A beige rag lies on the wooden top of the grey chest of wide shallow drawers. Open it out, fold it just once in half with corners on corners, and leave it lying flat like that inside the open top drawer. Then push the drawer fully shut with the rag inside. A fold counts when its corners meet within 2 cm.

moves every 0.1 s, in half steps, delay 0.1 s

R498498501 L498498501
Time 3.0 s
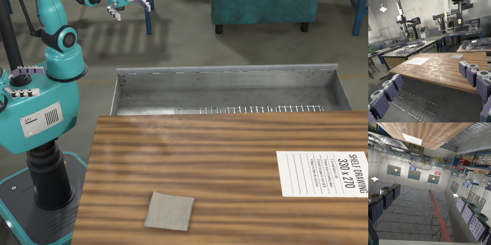C540 R379741590599507511489503599116e296675659 L446740698552507415415500448116e363674691

R505502496494498502500 L499498498
R516508487486492503493 L498500494502502499497
R533516474477486507500 L499502487502504499500
R547526462467480509489 L499506481504506500494
R558530456461478511500 L500508474504508500500
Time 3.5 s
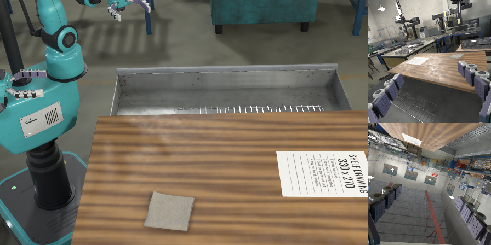C540 R382742587598510514484510598107e297674655 L447740697551508414414500449111e363674691

R561534452458476513496 L501510470507510502496
R561534452458476513500 L502512462507514502500
R561534452456474513496 L502516456509516501495
R561534452456476513500 L502518452509518501500
R563534451456476513495 L501520448511518500495
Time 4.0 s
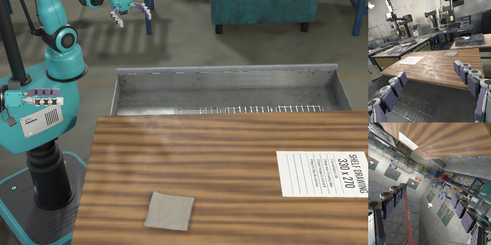C540 R394749578594524526467535587097e303673637 L447743690544512411410502456101e362674692

R563534452456476513500 L503520447511518500500
R562534450456476513496 L502522445512518502495
R562534450455476511500 L502520445512518502500
R562534450455476511496 L502522445512518502495
R561534452455476511500 L502520445511518500500
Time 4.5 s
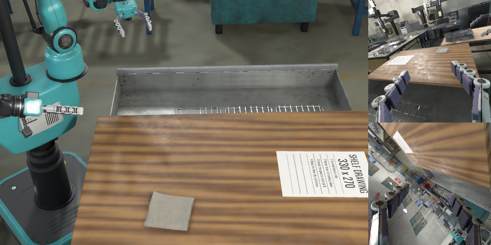C540 R407757568586540532450555566086e310676624 L448748679533519407405504468089e362673694

R560534450456476513496 L502520445511518500496
R562532450456476513500 L502520445511518500500
R562532450458476513495 L502520445512518502495
R562532450456476513500 L502520445512518502500
R560534450456476513496 L503520447512518502495
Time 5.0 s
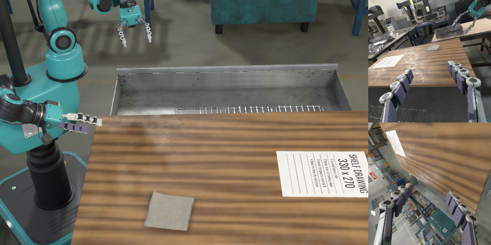C540 R419764558576557531435566538076e319680615 L449752668521526406402505480078e363673697

R560532450455476511500 L503520447511520500500
R562532450455476511496 L503522447511518500496
R562534450455476511500 L502522445511518500500
R562534450455476511496 L502520445512518502495
R561532448455476511500 L502520445512518502500
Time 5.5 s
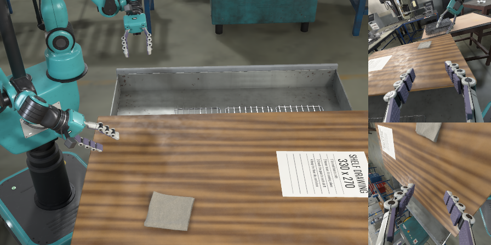C540 R432771548566571524426567506065e328685608 L450757657508534406400505493066e368673699

R561532448456476513495 L502520445512520502495
R562532450456476513500 L502520445511520500500
R562532450456476513496 L504520445511518500496
R562532450455474511500 L502520445509518501500
R561532448457474511496 L503520447509518501495
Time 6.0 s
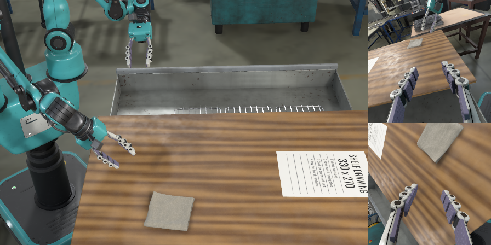C540 R444779538556582512422557474055e338692603 L451762645496541409400504507055e374673700

R561532448457476511500 L503520447511518500500
R561532448455476511496 L502520445511518500496
R561532448455476511500 L502520445512518502500
R561532448455476511495 L501518448512518502497
R561530448455476511500 L502516452509516501500
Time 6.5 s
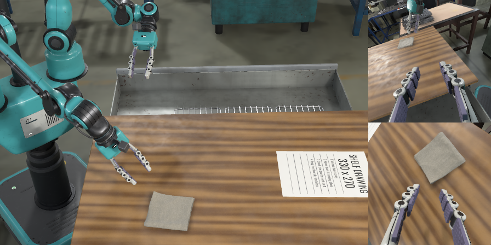C540 R457786527548588496425538446044e348702599 L452767635484547413402503519044e382674698

R561530448455476511496 L502514456509516501500
R561530448455476511500 L500512463506512500500
R562530450455476511500 L499510470506510500497
R556528452459478510500 L499506477504508500500
R548524459464480508500 L499504481504506500500
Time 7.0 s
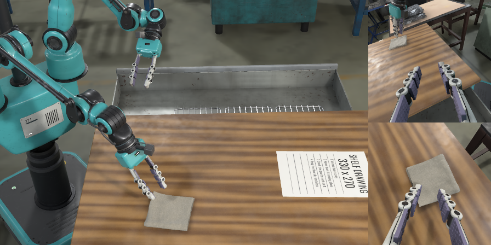C540 R470792517543587477434513426038e359714597 L453770627476552418404501528040e389675696

R533516470474486506500
R517508483484492502497 L498500494
R506500493 L497498497500502500500
hold
hold
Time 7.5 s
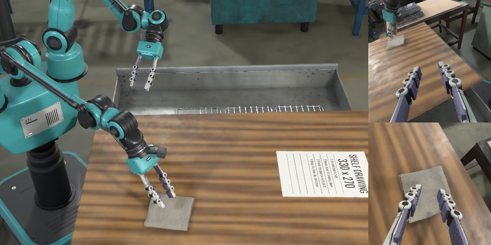C540 R475795512542585468440500420036e364723596 L453771625474553419405500531040e391676695

R498496501500500500500
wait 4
L496496501
R494494500 L494494502
L494492502
hold
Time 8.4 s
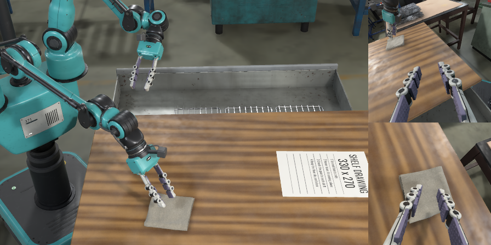C540 R475795512542585468440500420035e364723596 L453771625473553419405500531040e391676694

L496494500
hold
hold
R497508499
R497520499
